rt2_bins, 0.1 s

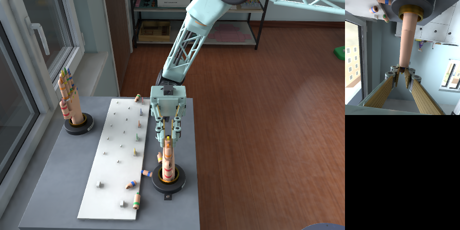R 761 -125 973, -3 99 14, -100 -3 0, 17. Base. Camera 741 404 1544, 1 -74 -67, -100 -2 1

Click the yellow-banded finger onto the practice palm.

0 128 128 128 128 128 128 216 128 128 128
